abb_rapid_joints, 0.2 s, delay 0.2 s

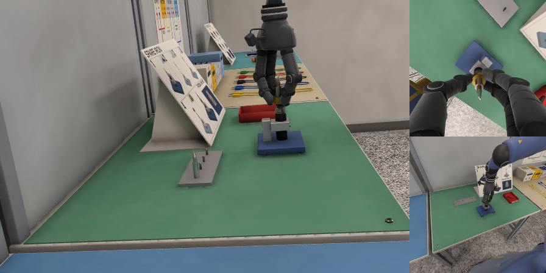R joints 147 21 -120 127 -52 37 -122, 534 -16 128, 0 0 -100, 74 -67 0, 17, tips 0 -20 176, 15 17 177, -15 20 178. Torso joints 460. Base. Camera 353 1046 337, 33 -91 -26, -95 -31 -11
MoveAbsJ [146.5,20.5,-119.9,127.4,-52.1,37.3,-122.4], vmax, fine, tool0;
g_MoveTo 16.6;
Set_thumb [0.0,-20.4,176.3];
Set_index [15.2,17.3,177.3];
Set_middle [-15.2,20.0,177.9];
Set_torso [460.2];
Set_base [0.0,0.0,0.0];

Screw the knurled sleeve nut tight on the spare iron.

MoveAbsJ [144.3,21.3,-117.1,126.9,-55.7,37.0,-77.5], vmax, fine, tool0;
g_MoveTo 0.9;
Set_thumb [0.0,2.2,166.1];
Set_index [15.2,2.5,171.3];
Set_middle [-15.2,1.2,170.9];
